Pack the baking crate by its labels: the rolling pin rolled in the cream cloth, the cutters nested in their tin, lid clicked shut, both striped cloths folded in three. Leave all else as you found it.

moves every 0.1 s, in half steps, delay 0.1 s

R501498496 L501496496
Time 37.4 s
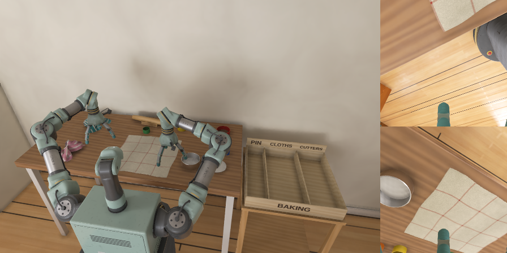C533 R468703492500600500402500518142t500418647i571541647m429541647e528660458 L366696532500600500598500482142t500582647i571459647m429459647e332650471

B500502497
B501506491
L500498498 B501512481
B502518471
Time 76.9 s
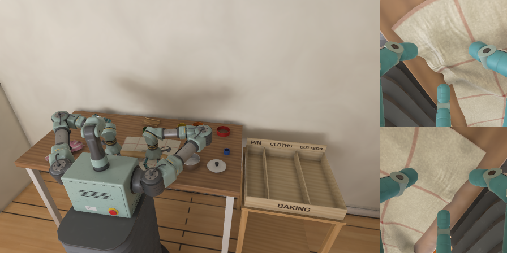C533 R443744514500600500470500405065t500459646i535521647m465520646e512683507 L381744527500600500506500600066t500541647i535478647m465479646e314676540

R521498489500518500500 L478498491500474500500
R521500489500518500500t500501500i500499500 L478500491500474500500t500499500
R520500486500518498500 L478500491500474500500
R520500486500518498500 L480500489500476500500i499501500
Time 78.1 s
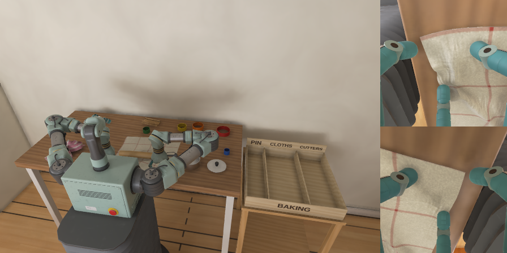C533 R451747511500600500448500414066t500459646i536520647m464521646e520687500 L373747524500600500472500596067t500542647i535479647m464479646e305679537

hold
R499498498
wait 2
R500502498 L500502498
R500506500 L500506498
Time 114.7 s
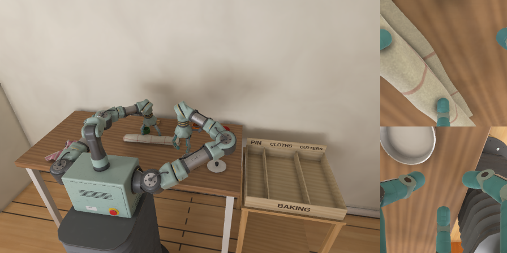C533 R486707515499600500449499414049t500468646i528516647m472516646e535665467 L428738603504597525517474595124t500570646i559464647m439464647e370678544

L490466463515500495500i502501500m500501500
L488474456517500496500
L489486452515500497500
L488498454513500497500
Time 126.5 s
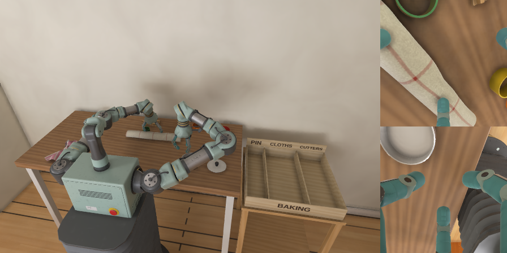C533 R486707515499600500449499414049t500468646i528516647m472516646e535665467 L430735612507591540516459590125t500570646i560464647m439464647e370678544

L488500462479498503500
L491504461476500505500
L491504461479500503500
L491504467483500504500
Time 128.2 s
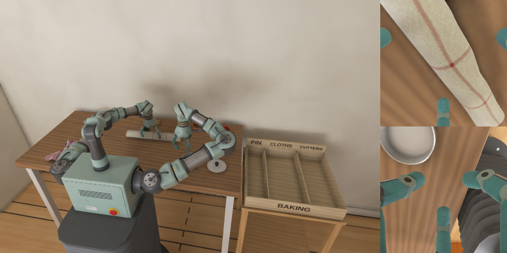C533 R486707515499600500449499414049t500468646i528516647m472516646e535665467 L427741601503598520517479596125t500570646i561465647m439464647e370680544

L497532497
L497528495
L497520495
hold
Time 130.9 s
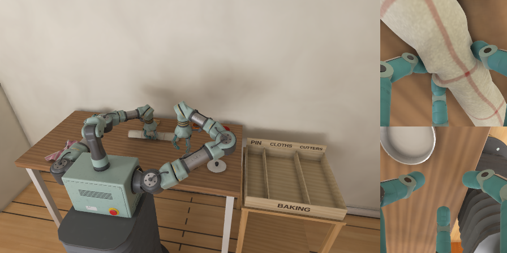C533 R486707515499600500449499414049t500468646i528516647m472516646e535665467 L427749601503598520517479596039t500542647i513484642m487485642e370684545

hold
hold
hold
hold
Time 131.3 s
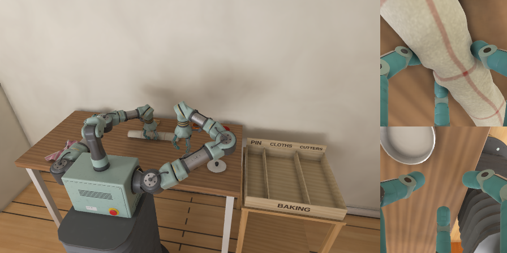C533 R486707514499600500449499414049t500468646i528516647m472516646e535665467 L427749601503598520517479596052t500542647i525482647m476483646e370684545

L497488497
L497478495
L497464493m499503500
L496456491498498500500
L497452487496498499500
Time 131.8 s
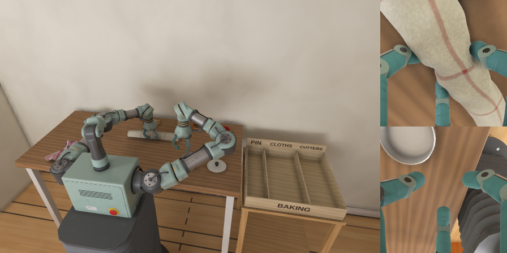C533 R486707515499600500449499414049t500468646i528516647m472516646e535665467 L427746600503598520517479596052t500540647i526483647m475484646e370682544

L498454481492500500500
L499456477491500502500t500499500
L500458475489500502500t500497500i504498500m495497501
L498458475489500502500
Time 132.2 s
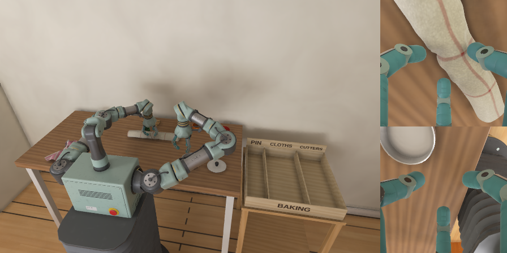C533 R486707514499600500449499414049t500468646i528516647m472516646e535665467 L427739598503599517517483597050t500538647i527484647m474486646e370678544

L498456475489500502500m496497500
L498456475489500502500
L500456475489500502500
L500458475489500502500
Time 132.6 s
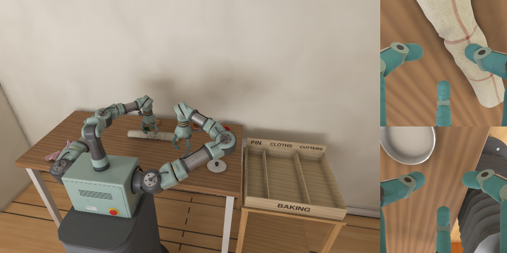C533 R486707515499600500449499414049t500468646i528516647m472516646e535665467 L428732594502599511517489598054t500535647i530482647m470483647e372673542

L500460475489500502500
L497466479491500502500
L496474483493500503500
L496484489
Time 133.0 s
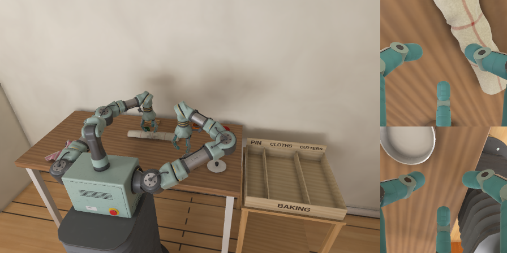C533 R486707514499600500449499414049t500468646i528516647m472516646e535665467 L428725590501600505517495598055t500535647i531482647m470482646e374670540

hold
hold
hold
hold
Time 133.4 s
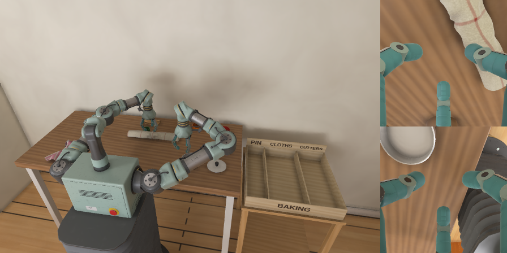C533 R486707514499600500449499414049t500468646i528516647m472516646e535665468 L428723589500600503517497598055t500535647i531482647m470482646e375669540

hold
L495498495
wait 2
L495498497
hold
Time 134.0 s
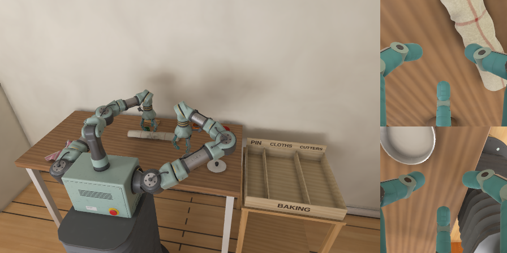C533 R486707515499600500449499414049t500468646i528516647m472516646e535665467 L428724589500600503517497598055t500535647i531482647m470482646e375669540

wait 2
L495498497
L490498498 B500499499
L482498498500498500500 B501497497
L474498498 B501496494
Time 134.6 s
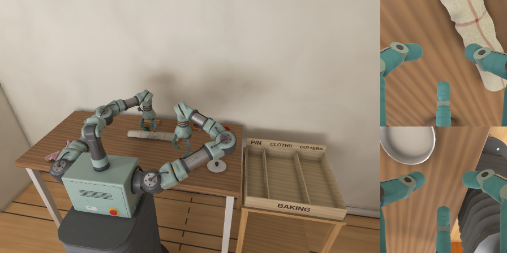C533 R486707514499600500449499414049t500468646i528516647m472516646e535665467 L428724589500600503517497598055t500535647i531482647m470482646e375669540

L467498500500496500500 B501494492
L458498503500496500500 B501493490
L448496502500494498500 B502491488
L442498503500494500500 B502491486
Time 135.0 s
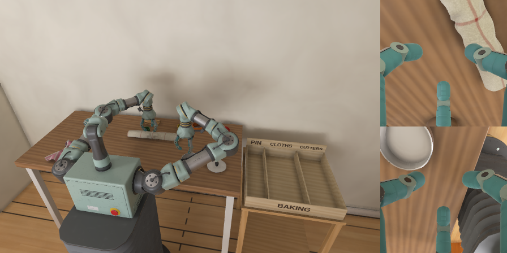C533 R490707513499600500447499415049t500468646i528516647m472516646e538665465 L428724589500600503517497598055t500535647i531482647m470482646e373668542

L434498503500492500500 B502489485
L429498504500492500500 B502488483
L421498504500492500500 B502487481
L417498505500492500500 B502486480
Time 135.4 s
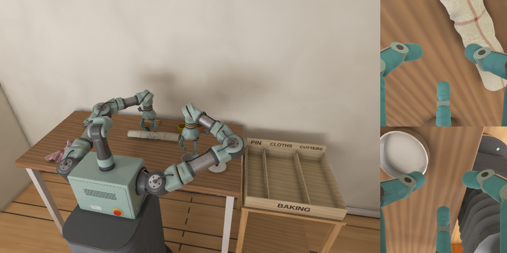C533 R497707509499600500444499417049t500468646i528516647m472516646e543665459 L428724589500600503517497598055t500535647i531482647m470482646e371666545

L410498506500490500500 B502485479
L404496506500490500500 B503484477
L402498508500488500500 B503484476
L397498509500488500500 B503483475
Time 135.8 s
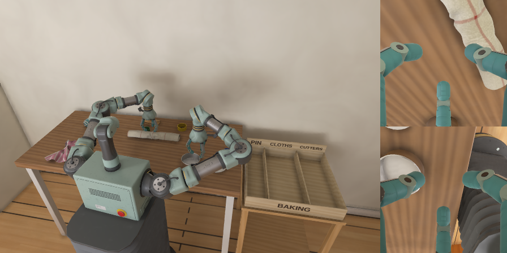C533 R505707504499600500440499420049t500468646i528516647m472516646e550665450 L429724589500600504518496598055t500535647i531482647m470482646e369665549

L395498510498488500500 B503483475
L391496507498488500500 B503482474
L391496507500488500500 B503482474
L389498509500488500500 B503481474
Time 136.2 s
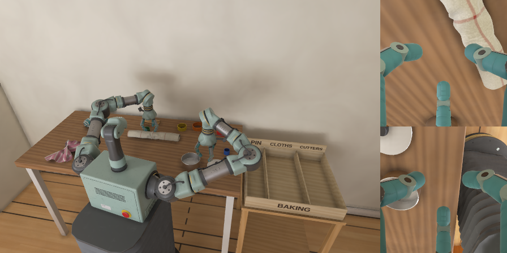C533 R518707495499600500434499425049t500468646i528516647m472516646e557665440 L429724589501600503518497598055t500535647i531482647m470482646e367664551

L391498509500488500500 B503482474
L391498509500488502500 B503482474
L393498508500488502500 B503482474
L393498510500488500500 B503482474
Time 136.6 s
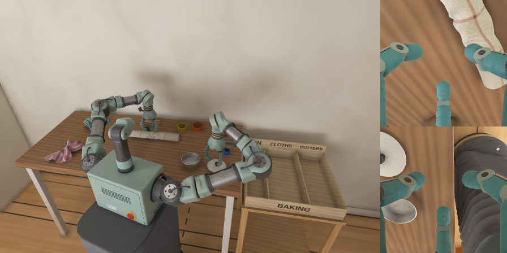C533 R529707486499600500429499430049t500468646i528516647m472516646e564665428 L429724589501600503518497598055t500535647i531482647m470482646e367665552

L395498508500490500500 B503483475
L400498507500490500500 B503484476
L402498508500490500500 B503484477
L407498509500490500500 B503484478
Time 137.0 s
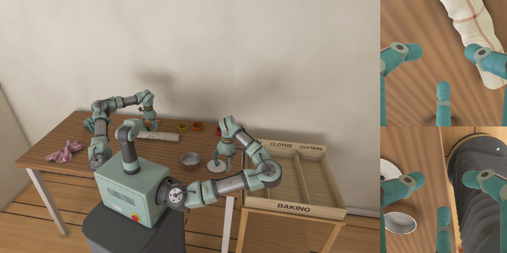C533 R538707478499600500424499434049t500468646i528516647m472516646e570665416 L429724589501600504518496598055t500535647i531482647m470482646e367666552

L414498509500490500500 B503485479
L421496506500490502500 B502487481
L424498507500492502500 B502488482
L429498506500492500500 B502489484
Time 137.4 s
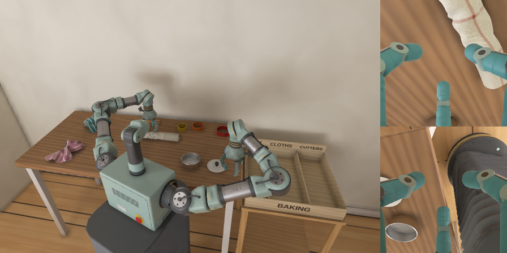C533 R546707469499600500421499439049t500468646i528516647m472516646e575665406 L429724589501600504518496598055t500535647i531482647m470482646e368667550

L437498506500494500500 B502490485
L448498504500494500500 B501491487
L454498504 B501492489
L463496502500496500500 B501494492
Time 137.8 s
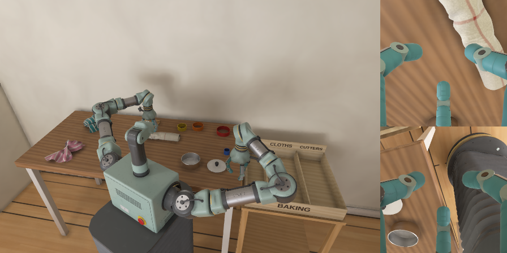C533 R552707462499600500418499443049t500468646i528516647m472516646e577665399 L429724589500600503518497598055t500535647i531482647m470482646e369668549

L469496501 B501496494
L479498501 B501497495
L485498501500498500500
hold
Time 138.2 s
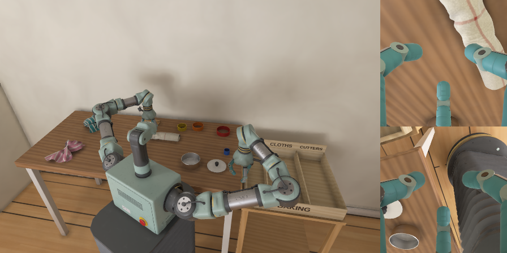C533 R555707459499600500417499445049t500468646i528516647m472516646e579665395 L428724589500600503519497598055t500535647i531482647m470482646e369669548

L496498499
hold
hold
hold
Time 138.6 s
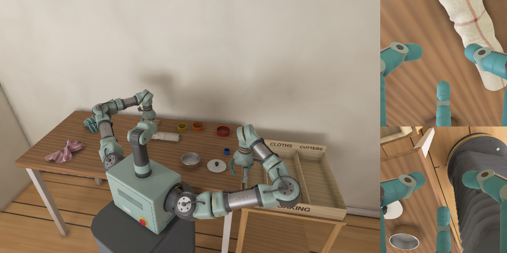C533 R555707459499600500417499445049t500468646i528516647m472516646e579665395 L428724590500600503518497598055t500535647i531482647m470482646e369669548

hold
L499502504t500508500i507496500m493496500
L500508510t500517500i514492500m485492500
L500514518498500500500t500523500i520488500m479488500
L499518522t500525500i523487500m477487500
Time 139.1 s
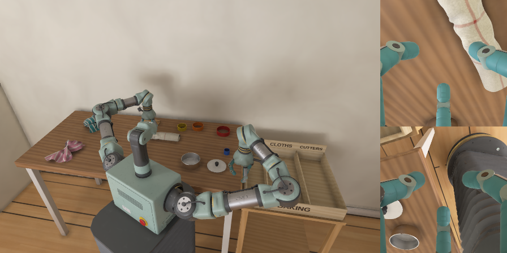C533 R555707459499600500417499445049t500468646i528516647m472516646e579665395 L428724590500600503518497598070t500544647i537479647m463479647e369670548

L498520526498500500500i518490499m483490499
L498522526498500500500t500510500
L500522527498500501500
L500522527m498499500
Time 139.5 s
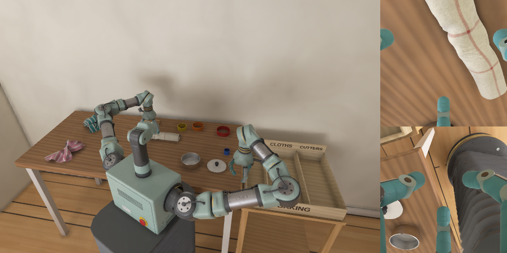C533 R555707459499600500417499445049t500468646i528516647m472516646e579665395 L427728594501600502518498598119t500567647i558466647m442466647e371671550

L500522525498500501500
L499524522
L500526516
L500530508
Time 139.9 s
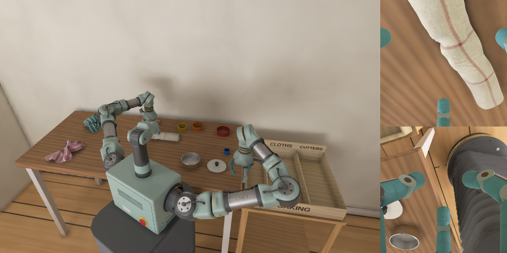C533 R555707459499600500417499445049t500468646i528516647m472516646e579665395 L427733600500600500518500598125t500570647i561465646m439465646e375673552

L500532502
L499534498
L499534498
L499536498
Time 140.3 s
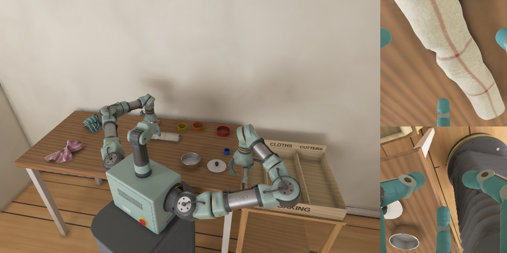C533 R555707459499600500417499445049t500468646i528516647m472516646e579665395 L427738601500600500518500598125t500570647i561465646m439465646e376676553

L500534498
L499536498
L500534498
L499534498
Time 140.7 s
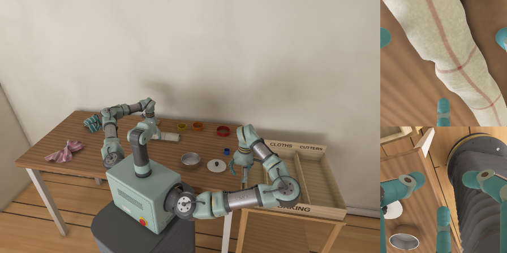C533 R555707459499600500417499445049t500468646i528516647m472516646e579665395 L427744601500600500518500598125t500570647i561465646m439465646e376679553

L499526498
L499520498
hold
hold
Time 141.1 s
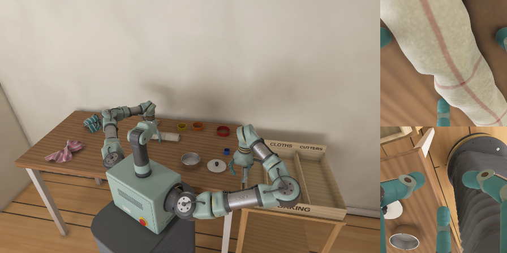C533 R555707459499600500417499445049t500468646i528516647m472516646e579665395 L427750601500600500518500598125t500570647i561465646m439465646e375682554

hold
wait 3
L503496497
L505496495
hold
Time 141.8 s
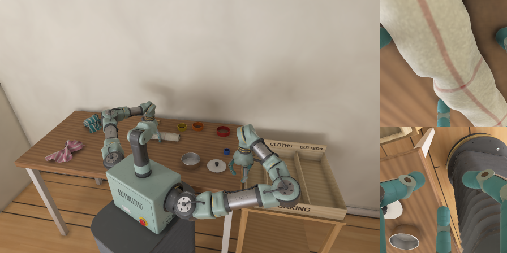C533 R555707459499600500417499445049t500468646i528516647m472516646e579665395 L428751601500600500518500598125t500570647i561465646m439465646e376682554

hold
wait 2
Lt500494499i495503500m505503500
hold
Lt500496500i495503500m505503500
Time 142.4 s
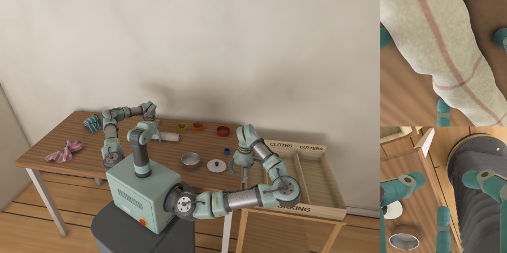C533 R555707459499600500417499445049t500468646i528516647m472516646e579665395 L428751601500600500518500598118t500566647i558466646m441466646e376682554

Lt500499500i495503500m505503500
Lt500499500i495503500m505503500
Lt500498500i495503500m505503500
Lt500497500i495503500m505503500
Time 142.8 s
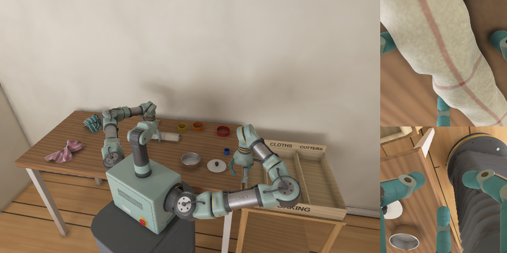C533 R555707459499600500417499445049t500468646i528516647m472516646e579665395 L428751601500600500518500598107t500564646i552470646m447470646e376682554

Lt500496500i495503500m505503500
Lt500496500i495503500m505503500
Lt500496500i495503500m505503500
Lt500496500i495503500m505503500
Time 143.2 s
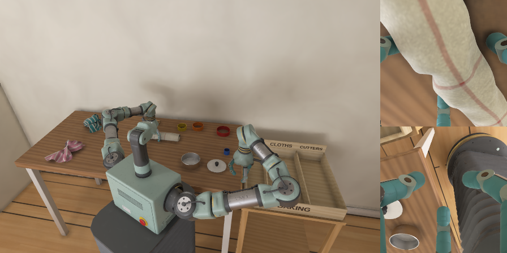C533 R555707459499600500417499445049t500468646i528516647m472516646e579665395 L428751601500600500518500598095t500559646i546473646m453473646e376682554

Lt500496500i495503500m505503500
Lt500496500i495503500m505503500
Lt500496500i496503500m504502500
Lt500496500i496502500m504502500
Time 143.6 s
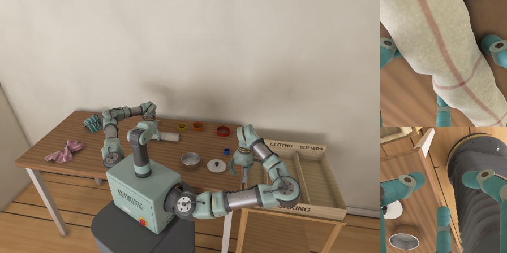C533 R555707459499600500417499445049t500468646i528516647m472516646e579665395 L428751601500600500518500598083t500554646i541477646m459476646e376682554

Lt500495500i496502500m504502500
Lt500495500i496502500m504502500
Lt500495500i496502500m504502500
Lt500495500i496502500m504502500
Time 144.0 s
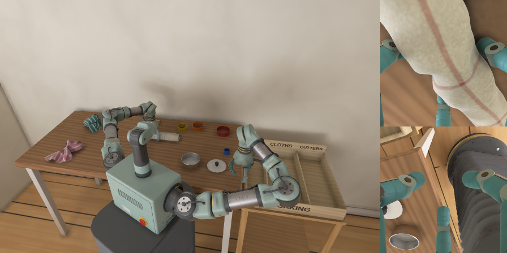C533 R555707459499600500417499445049t500468646i528516647m472516646e579665395 L428751601500600500518500598072t500548646i536479646m463479646e376682554

Lt500495500i496502500m504502500
Lt500495500i496502500m504502500
Lt500495500i496502500m504502500
Lt500495500i496503500m504503500
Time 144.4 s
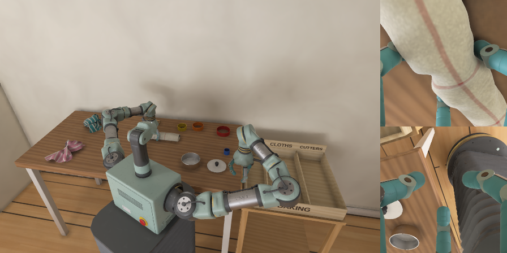C533 R555707459499600500417499445049t500468646i528516647m472516646e579665395 L428751601500600500518500598063t500543647i532481646m467481646e376682554

Lt500495500i496503500m504503500
Lt500495500i496503500m504502500
Lt500495500i496503500m504502500
Lt500499500i496503500m504503500
Li495504500m504503500
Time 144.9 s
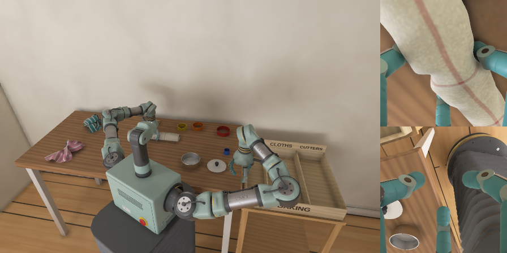C533 R555707459499600500417499445049t500468646i528516647m472516646e579665395 L428751601500600500518500598054t500540647i528483647m473483647e376682554

Li495504499m504503500
Li495504499m504503499
Li495504499m505504499
Li495504499
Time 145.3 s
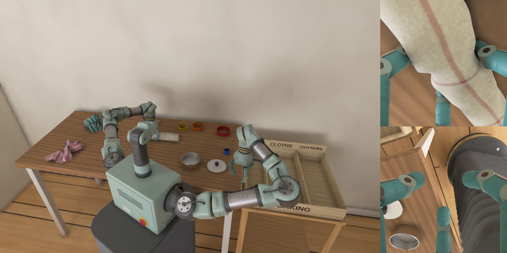C533 R555707459499600500417499445049t500468646i528516647m472516646e579665395 L428751601500600500518500598050t500541647i524485647m476485647e376682554

Li495504500m504503500
Lt500498499m504503500
Li495504499m505504499
Lt500498499i494505499m506504499
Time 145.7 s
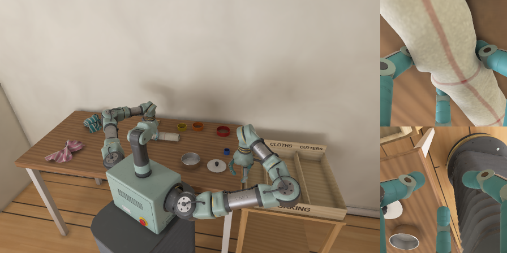C533 R555707459499600500417499445049t500468646i528516647m472516646e579665395 L428751601500600500518500598047t500543647i522486648m478487647e376682554

Lt500499500i494505499m506504499
Lt500499500i494505499
Lt500499500i493505499m506504499
Lm506504499
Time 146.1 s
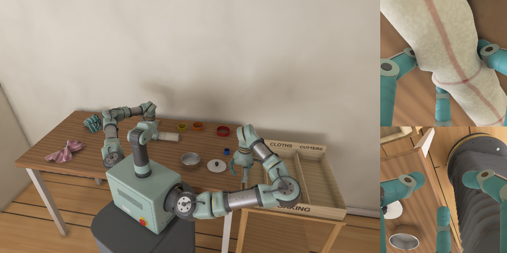C533 R555707459499600500417499445049t500468646i528516647m472516646e579665395 L428751601500600500518500598043t500544647i519488648m481488647e376682554

Lt500499499i493505498m506504499
Li492506498m506505499
Lt500499500m506505499
Lt500499500i495504499m507505499
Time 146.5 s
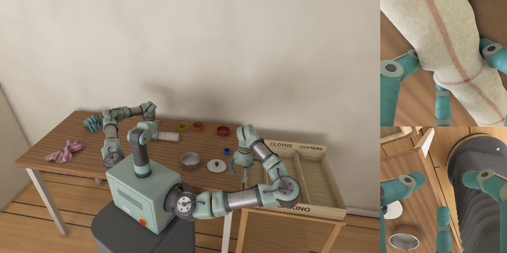C533 R555707459499600500417499445049t500468646i528516647m472516646e579665395 L428751601500600500518500598039t500547647i515490648m485490648e376682554

Lt500499499i498502498m507505498
Lt500499499m508505498
Lt500499500i495503498m505503498
Lt500489499i484509492m514509491
Lt500479496i474515484m524515482
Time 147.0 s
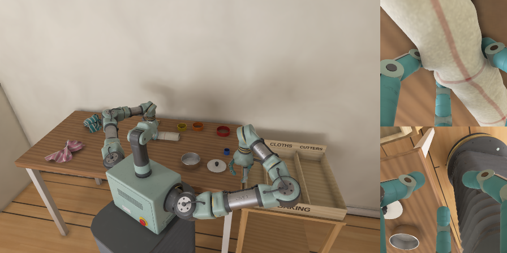C533 R555707459499600500417499445049t500468646i528516647m472516646e579665395 L428751601500600500518500598038t500549647i515492648m488492649e376682554

Lt500472493i470518476m530518475
L499496498i473517478m527517477
Li474517479m527516478
Lt500474494
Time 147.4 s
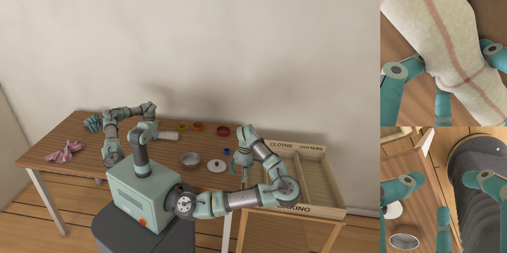C533 R555707459499600500417499445049t500468646i528516647m472516646e579665395 L428751601500600500518500598029t500547646i508493645m492495646e376682554

Lm527517478
hold
hold
Lt500474494
hold
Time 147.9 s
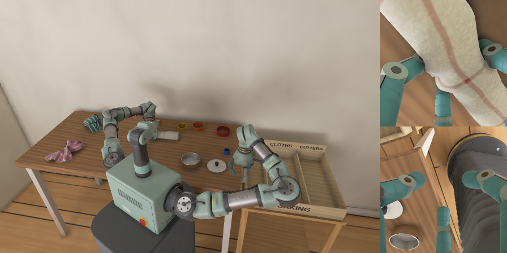C533 R555707459499600500417499445049t500468646i528516647m472516646e579665395 L428751601500600500518500598028t500546646i508493645m492495646e376682554

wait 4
L499492496
L499488496
L499484496
L499482496
L499482496
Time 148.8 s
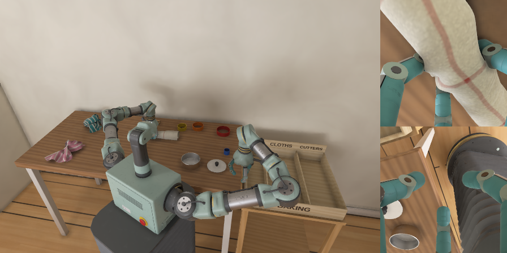C533 R555707459499600500417499445049t500468646i528516647m472516646e579665395 L428750600500600500518500598028t500546646i508493645m492495646e376682554

L499480494
L499482494
L499480494
L499480496
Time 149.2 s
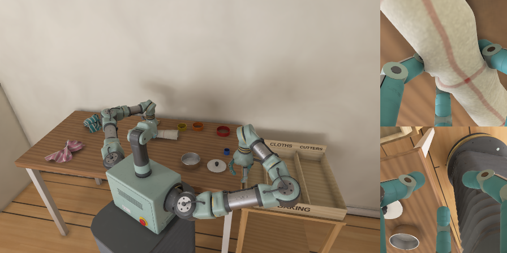C533 R555707459499600500417499445049t500468646i528516647m472516646e579665395 L428748600500600500518500598028t500546646i508493645m492495646e375680553

L499480496
L499482496
L499482494
L499482494
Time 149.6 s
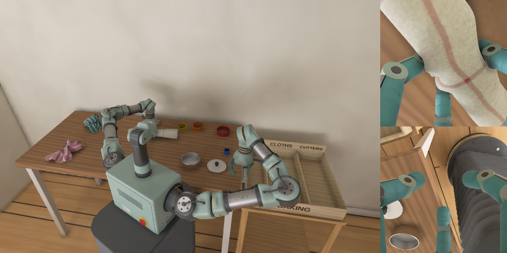C533 R555707459499600500417499445049t500468646i528516647m472516646e579665395 L428745600500600500518500598028t500546646i508493645m492495646e375679553

L499482494
hold
hold
hold
